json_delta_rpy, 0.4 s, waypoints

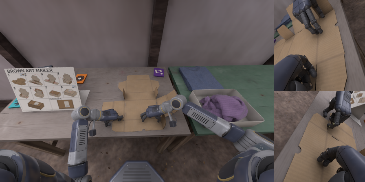R 396 -90 16, 1 1 -100, 12 99 1, 85, tips 14 -5 124, 24 96 125, 6 95 124, -10 40 66, -21 39 60. L 386 144 -1, 4 -8 -100, -39 92 -10, 29, tips 16 -16 107, 16 -77 107, 6 -43 74, -10 -40 66, -21 -39 59. Base. Head 0 48. Camera 108 0 623, 67 0 -74, 0 -100 0

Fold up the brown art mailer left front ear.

{"right": {"position": {"x": -0.7, "y": -2.1, "z": -12.6}, "rotation": {"roll": -0.7, "pitch": 0.8, "yaw": 0.3}, "grip": 0.87, "thumb": {"thumb_x": 2.1, "thumb_y": 4.9, "thumb_z": 1.1}, "index": {"index_x": -0.3, "index_y": -0.2, "index_z": 0.0}, "middle": {"middle_x": 0.3, "middle_y": 5.4, "middle_z": 2.0}, "ring": {"ring_x": -0.1, "ring_y": 0.2, "ring_z": -0.8}, "little": {"little_x": -0.6, "little_y": -0.2, "little_z": -0.7}}, "left": {"position": {"x": 1.5, "y": -14.1, "z": -2.1}, "rotation": {"roll": -0.5, "pitch": 0.1, "yaw": 0.0}, "thumb": {"thumb_x": 0.1, "thumb_y": 0.9, "thumb_z": 0.0}, "index": {"index_x": -0.2, "index_y": 0.1, "index_z": -0.1}, "middle": {"middle_x": 0.1, "middle_y": 0.2, "middle_z": -0.2}, "ring": {"ring_x": -0.1, "ring_y": 0.1, "ring_z": 0.1}, "little": {"little_x": -0.5, "little_y": 0.2, "little_z": 0.2}}, "base": {"forward": 0.2, "left": -0.1, "turn_left": 0.0}, "head": {"pan": -0.1, "tilt": 0.0}}
